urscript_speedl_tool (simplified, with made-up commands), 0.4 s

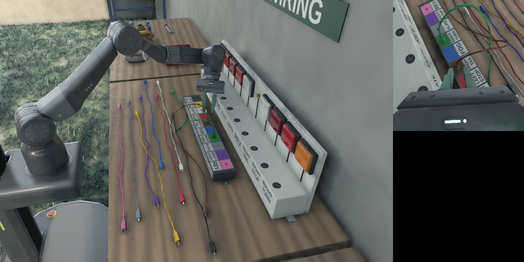R 51 652 1067, -11 83 -55, -98 0 19, 24. Base. Camera 1520, 0 58 82, 100 0 0

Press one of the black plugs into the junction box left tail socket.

speedl(in_tool([0.058, 0.099, -0.113, 0.09, -0.90, -0.23]), a=5)
rq_move(198)
set_base([0.000, 0.000, 0.000])
